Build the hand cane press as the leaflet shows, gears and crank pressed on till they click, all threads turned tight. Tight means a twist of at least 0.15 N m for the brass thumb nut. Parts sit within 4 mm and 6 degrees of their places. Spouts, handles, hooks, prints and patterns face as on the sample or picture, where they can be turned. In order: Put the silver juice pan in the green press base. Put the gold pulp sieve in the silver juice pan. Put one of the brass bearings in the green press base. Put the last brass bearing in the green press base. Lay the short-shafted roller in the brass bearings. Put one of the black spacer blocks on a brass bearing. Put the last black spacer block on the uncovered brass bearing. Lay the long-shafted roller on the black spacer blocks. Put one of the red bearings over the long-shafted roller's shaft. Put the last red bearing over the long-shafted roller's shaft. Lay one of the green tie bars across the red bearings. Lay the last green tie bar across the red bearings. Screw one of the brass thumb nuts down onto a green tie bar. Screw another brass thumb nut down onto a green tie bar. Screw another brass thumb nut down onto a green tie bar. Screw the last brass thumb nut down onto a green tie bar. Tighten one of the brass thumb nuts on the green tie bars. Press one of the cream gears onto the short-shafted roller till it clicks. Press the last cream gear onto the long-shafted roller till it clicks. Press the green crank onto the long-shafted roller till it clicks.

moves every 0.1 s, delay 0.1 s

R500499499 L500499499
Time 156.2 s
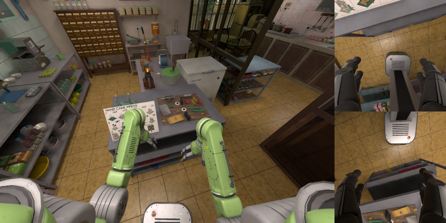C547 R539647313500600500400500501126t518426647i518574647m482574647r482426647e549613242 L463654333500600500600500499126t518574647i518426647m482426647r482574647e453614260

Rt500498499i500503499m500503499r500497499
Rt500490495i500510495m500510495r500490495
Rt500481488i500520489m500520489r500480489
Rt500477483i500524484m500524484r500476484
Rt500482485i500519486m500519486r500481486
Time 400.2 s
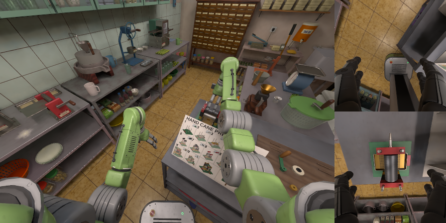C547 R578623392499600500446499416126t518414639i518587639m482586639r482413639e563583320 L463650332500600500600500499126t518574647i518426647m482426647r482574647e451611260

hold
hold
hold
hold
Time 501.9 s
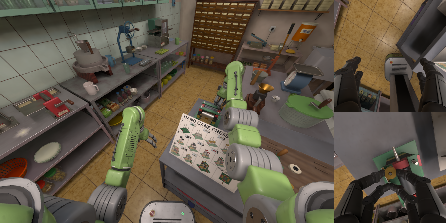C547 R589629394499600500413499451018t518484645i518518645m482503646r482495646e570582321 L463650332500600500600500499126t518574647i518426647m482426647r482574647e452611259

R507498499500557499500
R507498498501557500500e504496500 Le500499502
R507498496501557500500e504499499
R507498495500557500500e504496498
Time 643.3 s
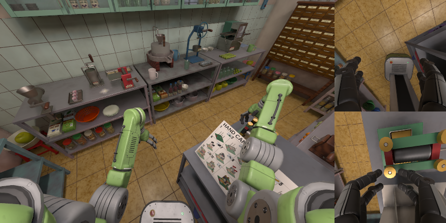C547 R621631354500600500543500410035t518475646i518525646m482525646r482475646e581595293 L463653332500600500600500499126t518574647i518426647m482426647r482574647e452613260

Rt500504500i500496500m500496500r500504500
hold
Rt500504500i500496500m500496500r500505500
Rt500504500i500496500m500496500r500505500
Rt500504500i500496500m500496500r500504500
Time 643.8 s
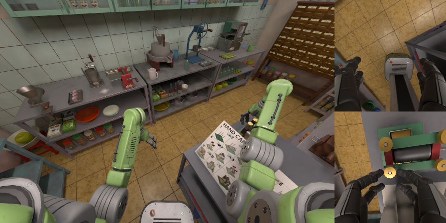C547 R621631354500600500543500410027t518479646i518522646m482522646r482479646e581595293 L463653332500600500600500499126t518574647i518426647m482426647r482574647e452613260

Rt500499500i500496500m500496500r500505500
Rt500499500i500501500m500496500r500505500
Rm500496500r500505500
Rm500496500r500505500
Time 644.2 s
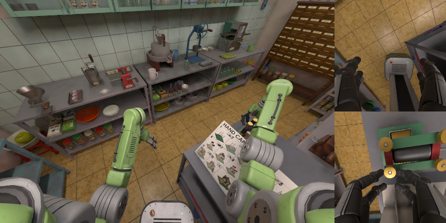C547 R621631354500600500543500410025t518479647i518520647m482517646r482485646e581595293 L463653332500600500600500499126t518574647i518426647m482426647r482574647e452613260

Rm500496500r500505500
Rm500496500r500505500
Rm500496500r500505500
Rm500496500r500505500
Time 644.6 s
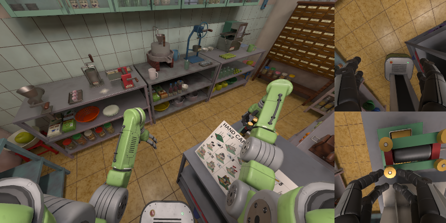C547 R621631354500600500543500410026t518479647i518521646m482512646r482491647e581595293 L463653332500600500600500499126t518574647i518426647m482426647r482574647e452613260

Rm500496500r500504500
Rm500496500
Rm500495500
Rt500506498i500492498m500492497r500509496
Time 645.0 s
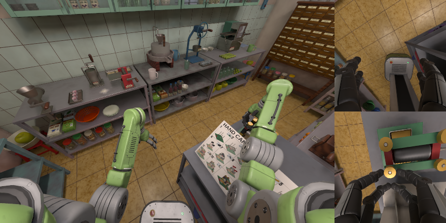C547 R621631354500600500543500410026t518479647i518521646m482509647r482494647e581595293 L463653332500600500600500499126t518574647i518426647m482426647r482574647e452613260

Rt500519492i500474489m500475485r500527484
Rt500502499i500497499m500495498r500505498
Rt500514495i500480492m500478489r500522488
Rt500526487i500464480m500463474r500536473
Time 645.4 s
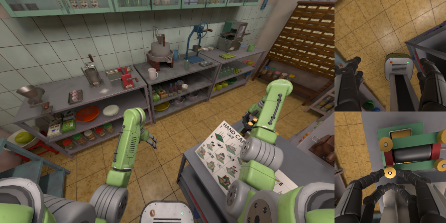C547 R621631354500600500543500410021t518481646i518519646m482507646r482495647e581595293 L463653332500600500600500499126t518574647i518426647m482426647r482574647e452613260

Rt500532482i500457471m500456464r500543463
R499498500500505500500i500457472m500457465
R499498501500515500500r500543464
R498498503500528500500
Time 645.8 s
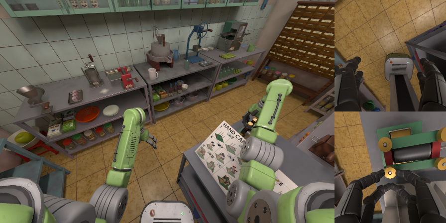C547 R621631354500600500540500409018t518483645i518517645m482505646r482496646e581594293 L463653332500600500600500499126t518574647i518426647m482426647r482574647e452613259

R498498505500540500500
R499498506501548499500
R501498507501553499500
R503498506500555500500
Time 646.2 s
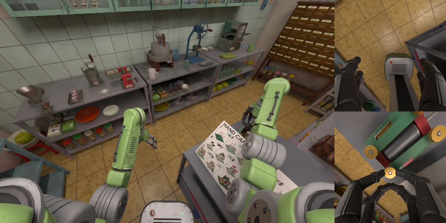C547 R621631357500600500477500403018t518483645i518517645m482505646r482496646e581591294 L463653332500600500600500499126t518574647i518426647m482426647r482574647e452613259

R504498506500556500500
R505498504500556499500e503491505
R506498503500556499500e504496505
R507498501500556499500e505498505
